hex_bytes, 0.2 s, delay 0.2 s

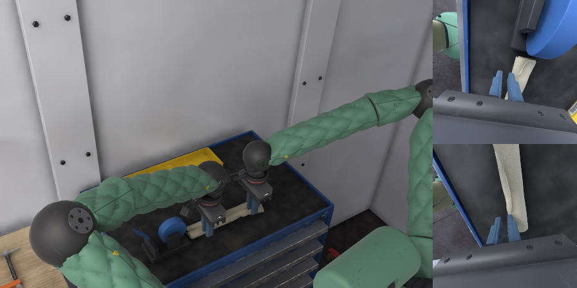R 157 1105 1076, 1 100 0, -52 0 86, 13. L 21 1106 983, 0 100 0, -51 0 86, 13. Base. Camera 1148, 3 62 78, 100 -4 0

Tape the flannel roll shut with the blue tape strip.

7A37AB6B6800800800E238177A572A800800800E27800800800
